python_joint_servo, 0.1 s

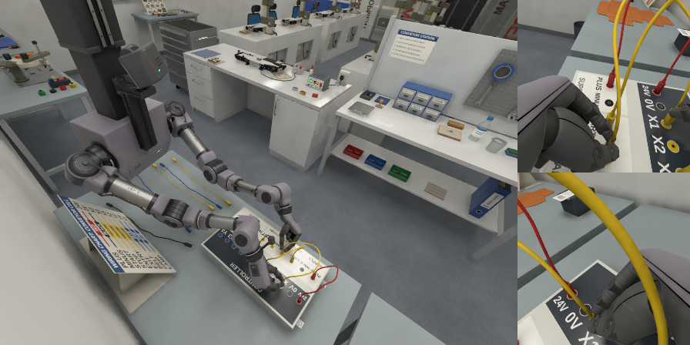R joints 50 -17 52 -36 -64 103, 782 -145 91, 59 36 -72, 33 -92 -20, 0, tips 17 36 125, 21 52 126, 5 44 67, -12 42 60, -27 39 54. L joints 56 -16 50 15 -66 33, 746 -12 91, -5 -68 -73, -98 -10 16, 0, tips 17 -37 124, 21 -53 125, 5 -45 63, -12 -43 56, -28 -40 51. Torso joints 338. Base. Camera 811 -501 936, -28 67 -68, 90 44 6
right.servo_j([0.873, -0.290, 0.912, -0.629, -1.121, 1.792])
right.gripper.move(0.000)
right.move_thumb(0.017, 0.036, 0.125)
right.move_index(0.021, 0.052, 0.126)
right.move_middle(0.005, 0.044, 0.067)
right.move_ring(-0.012, 0.042, 0.060)
right.move_little(-0.027, 0.039, 0.054)
left.servo_j([0.979, -0.281, 0.873, 0.253, -1.154, 0.573])
left.gripper.move(0.000)
left.move_thumb(0.017, -0.037, 0.124)
left.move_index(0.021, -0.053, 0.125)
left.move_middle(0.005, -0.045, 0.063)
left.move_ring(-0.012, -0.043, 0.056)
left.move_little(-0.028, -0.040, 0.051)
torso.move(0.338)
base.move(0.000, 0.000, 0.000)

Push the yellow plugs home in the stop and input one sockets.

right.servo_j([0.858, -0.293, 0.908, -0.633, -1.124, 1.792])
right.move_thumb(0.016, 0.047, 0.122)
right.move_index(0.020, 0.044, 0.123)
right.move_ring(-0.012, 0.041, 0.060)
left.servo_j([0.957, -0.284, 0.896, 0.241, -1.170, 0.574])
left.move_thumb(0.016, -0.052, 0.119)
left.move_index(0.020, -0.042, 0.120)
left.move_ring(-0.012, -0.042, 0.057)
left.move_little(-0.027, -0.040, 0.051)
torso.move(0.337)
